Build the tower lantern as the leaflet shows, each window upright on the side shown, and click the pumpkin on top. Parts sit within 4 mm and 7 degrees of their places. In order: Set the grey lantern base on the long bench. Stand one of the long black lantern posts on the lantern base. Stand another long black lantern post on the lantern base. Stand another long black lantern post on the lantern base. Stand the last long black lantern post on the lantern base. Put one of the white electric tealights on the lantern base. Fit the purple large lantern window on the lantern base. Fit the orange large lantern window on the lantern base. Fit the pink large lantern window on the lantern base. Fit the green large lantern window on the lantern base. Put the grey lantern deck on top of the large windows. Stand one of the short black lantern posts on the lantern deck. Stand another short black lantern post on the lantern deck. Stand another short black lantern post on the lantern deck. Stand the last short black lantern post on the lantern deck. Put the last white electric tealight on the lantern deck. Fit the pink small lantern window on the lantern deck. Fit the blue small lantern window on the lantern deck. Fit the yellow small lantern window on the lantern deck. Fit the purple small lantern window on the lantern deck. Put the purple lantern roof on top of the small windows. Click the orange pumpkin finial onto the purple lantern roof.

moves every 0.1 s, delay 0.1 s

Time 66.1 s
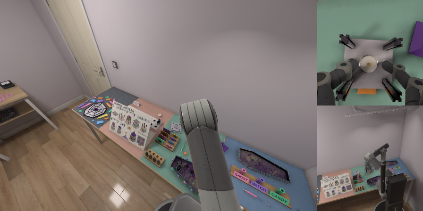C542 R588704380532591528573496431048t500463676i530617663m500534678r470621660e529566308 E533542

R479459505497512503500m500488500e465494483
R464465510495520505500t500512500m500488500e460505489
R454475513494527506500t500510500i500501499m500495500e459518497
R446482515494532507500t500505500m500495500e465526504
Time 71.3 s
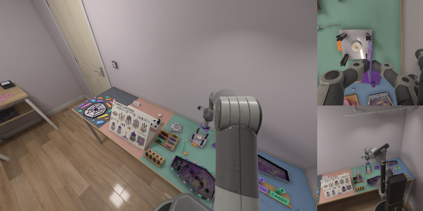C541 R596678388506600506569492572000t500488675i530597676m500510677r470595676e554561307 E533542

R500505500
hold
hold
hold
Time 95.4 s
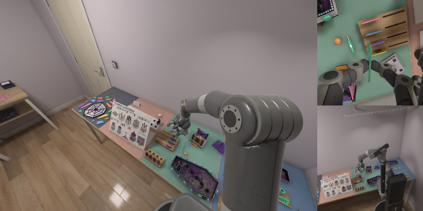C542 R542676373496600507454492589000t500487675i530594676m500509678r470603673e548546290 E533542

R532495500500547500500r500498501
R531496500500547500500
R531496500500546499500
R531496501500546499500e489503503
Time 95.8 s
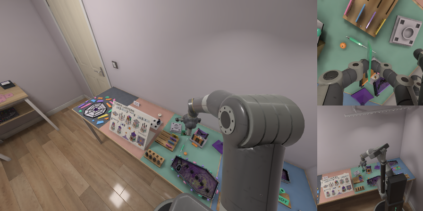C541 R556674373502600508525492596000t500487675i530594676m500509678r470601674e545546289 E533542

R530497501500547499500r500498501
R530497500500547499500
R531497500500547500500
R532498501500547500500
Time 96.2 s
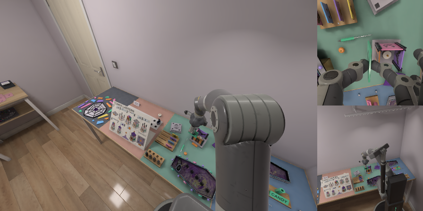C542 R570672373507600504583492555000t500487675i530594676m500509678r470600674e542548292 E533542

R532500501500546499500
R531501501500546499500
R531501501501546499500
R531503500501545499500
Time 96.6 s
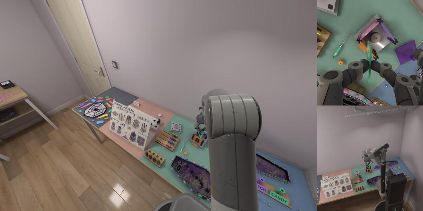C542 R584672373508600498599492486000t500487675i530594676m500509678r470600675e541554299 E533542

R527507500500540500500
R522510500500532500500
R514513501500520500500
R507514500501510499500
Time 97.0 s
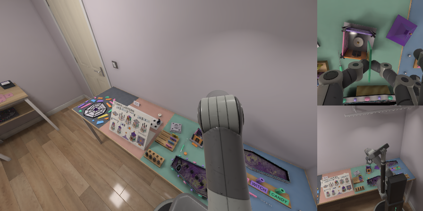C542 R595676373506600494576491436000t500487675i530594676m500509678r470600675e542561306 E533542

R502509499
R500503499500500500500
hold
R500500500500500500500
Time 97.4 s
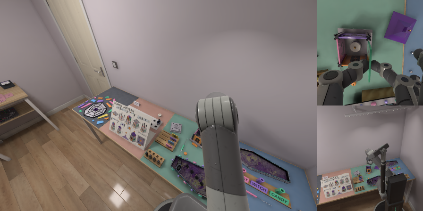C541 R596679374506600494572491431000t500487675i530594676m500509678r470600675e542562308 E533542

hold
hold
R501501500
R501502499
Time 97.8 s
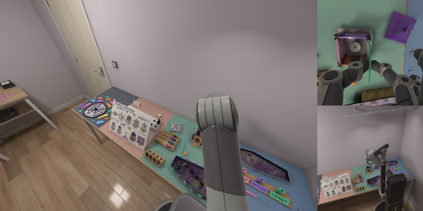C542 R596679374506600494572491431000t500487675i530594676m500509678r470600675e542562308 E533542

R500504499
R500505500
R500505500
R500505500
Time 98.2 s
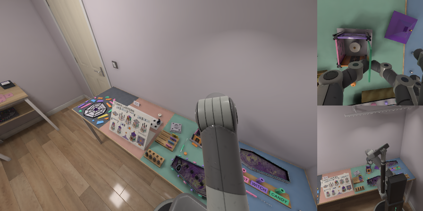C542 R596681373506600494572491431000t500487675i530594676m500509678r470600675e542563308 E533542

hold
R500501499
hold
R500500500
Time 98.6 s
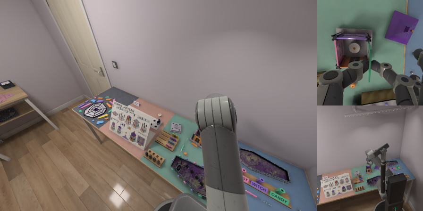C542 R596682373506600494572491431000t500487675i530594676m500509678r470600675e542563309 E533542

R500501500
R500508500
R500518500
R500525500
R500527500t500508497m500486494r500499500
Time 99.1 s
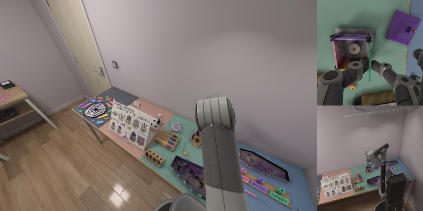C542 R596688373506600494572491431000t500487675i530594676m500509678r470600675e542566312 E533542

R500525500t500503499m500494498
R500521500t500499500m500501500r500501500
R501513500t500498500m500502500r500501500
Rt500497500m500503500
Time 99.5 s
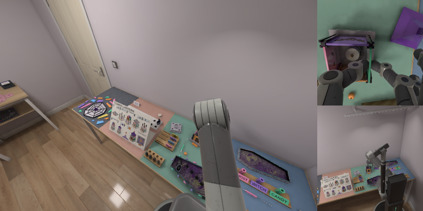C542 R596698373506600494572491431001t500486675i530594676m500510678r470600675e543571315 E533542

R500500499501500500500t500496500m500504500
Rt500495500i500512494m500506500r500510494
Rt500497500i500517491r500514491
R500499500i500522488r500514491
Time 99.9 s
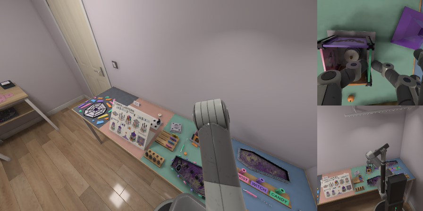C542 R596699373506600495572492431010t500482675i530599674m500515678r470604672e543571315 E533542

R500493500i500515490r500512491
R500485500t500497500i500513491m500503500r500512491
R497480502500498500500t500489500i500507494m500511500r500510492
R494478504500494500500t500481500i500508493m500519500
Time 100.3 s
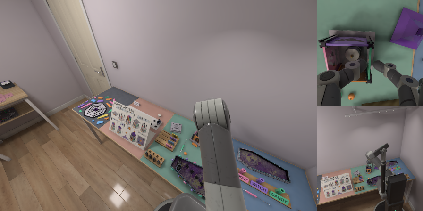C542 R596694373506600495573492432015t500480675i530618663m500518678r470620661e542568313 E533542

R487481510500485500500t500474500i500505496m500525500r500503497
R479486516500476500500t500471500i500504496m500528500
R472492521500469501500t500470500m500528500
R469496524500466501500t500478500i500502498m500521500r500504497
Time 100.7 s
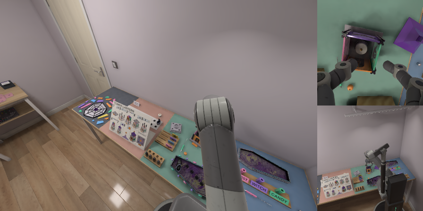C541 R589687379507600497589492455069t500453676i530623658m500546678r470622660e541564310 E533542

R469499524500465501500t500486500r500503497
R468502524500464502500r500504497
R468503524500465502500r500501499e499506505
R469504524500465501500
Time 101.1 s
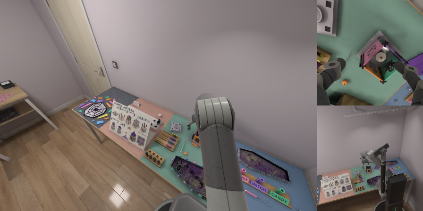C542 R575687390506600500599494508102t500436676i530625656m500562678r470625657e541566311 E533542

R468505524500465501500
R468506523500465502500r500502498
R469507523500465502500
R469509524500465501500
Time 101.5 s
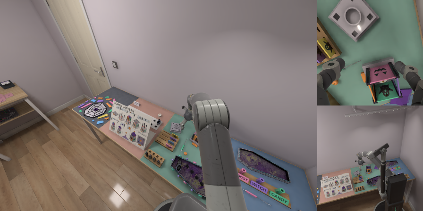C542 R560689400503600502580496560103t500436676i530625656m500562678r470622659e542572316 E533542

R469512524500465501500
R469515523499466501500
R474518519499472501500
R481521515500479501500
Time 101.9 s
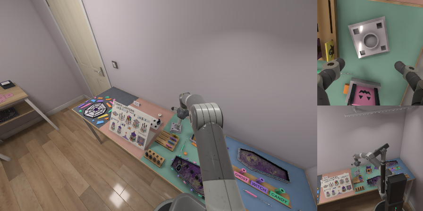C542 R546695411501600502539498592103t500436676i530625656m500562678r470623659e542583322 E533542

R490520508501488500500
R497515503501496500500
R500508500
hold
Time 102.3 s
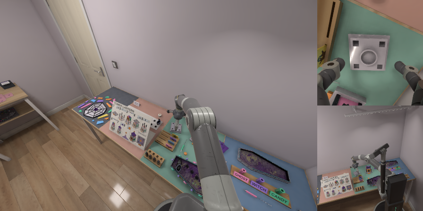C542 R542703414501600502524498597103t500436676i530625656m500562678r470623659e542589325 E533542

hold
hold
R500510498500499500500
R500521497t500504500m500497500r500502498
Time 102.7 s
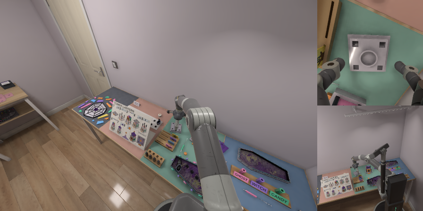C541 R542704414500600502524498597103t500436676i530625656m500562678r470623659e542589325 E533542

R500524498t500505500m500496500
R500519500
R500511500m500496500
R500504500t500502500m500496500
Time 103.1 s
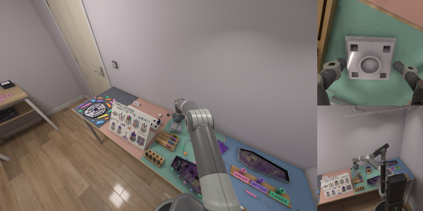C542 R542713413500600502523498597096t500439676i530625656m500559678r470622660e542594327 E533542

Rm500496500
R500501499t500503500m500495500
R500501500t500503500m500495500
R500501500t500503500m500500499
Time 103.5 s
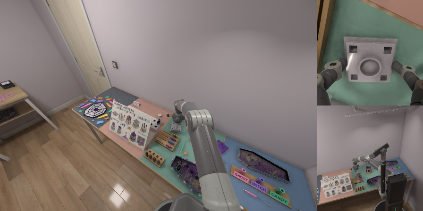C542 R542714413500600502523498597091t500441676i530625656m500555678r470622660e542594327 E533542

Rt500499500m500499500
R500500500t500505500i500496503m500490500r500501499
R500499500t500511500i500493506m500480499r500497502
R500497500t500515499i500493506m500476497r500494505
R500487499t500515499i500492506r500492506
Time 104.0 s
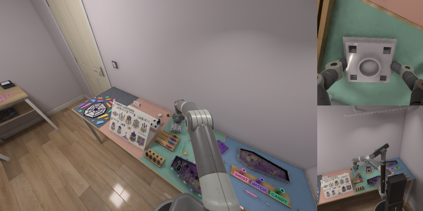C542 R542714413500600502523498597087t500442676i530620661m500552678r470616664e542594327 E533542

R503474498500501500500t500518499i500492506m500477497r500494504
R513461491500504500500i500492506r500495503
R524455483500507500500i500492505r500499501
R535458475500511500500i500492505m500476497r500502499
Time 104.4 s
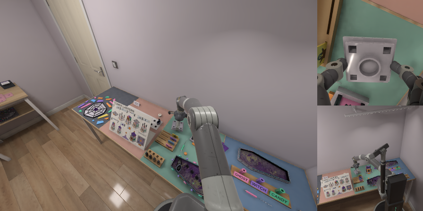C542 R548699409501600502529497596086t500442676i530611668m500552678r470605672e544581321 E533542

R543466470500514500500i500492505
R547474467499515500500i500492505
R549478466499516500500i500492505
R550483465499516500500
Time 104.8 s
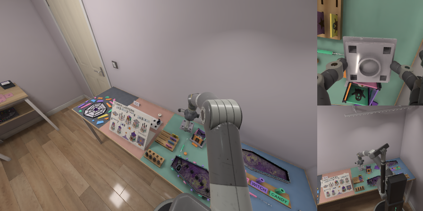C542 R568686395501600503550497587086t500442676i530601674m500552678r470608670e551565311 E533542

R549488465499516500500
R542497469499514500500
R534506476499511500500
R520514486499506500500
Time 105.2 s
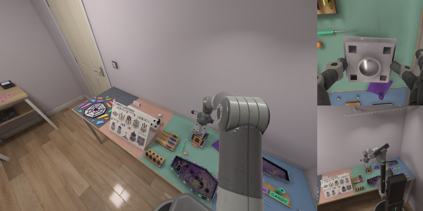C541 R587685382501600502567498574086t500442676i530598676m500552678r470608670e558559305 E533542

R508516495500502500500
R501510499
hold
R499499500
